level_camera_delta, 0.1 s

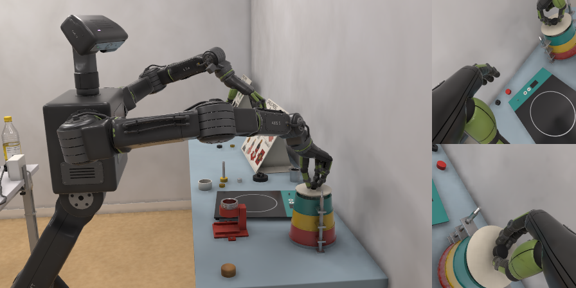R 280 481 1319, 3 100 -1, 83 -2 56, 17, tips 15 31 124, 24 62 125, 6 63 125, -10 43 56, -22 42 50. L 86 324 1609, 0 100 1, -96 0 28, 96, tips 15 24 116, 21 -118 117, 4 -118 118, -12 -119 114, -28 -115 94. Base. Camera 664, -1 26 97, 100 3 0

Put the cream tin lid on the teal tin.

R499507499499500499485t502520493i499492497m500489495r500500500l501499501 L500500500500500500500t500500500i500499499m500499500r500500500l500500500 B500500500
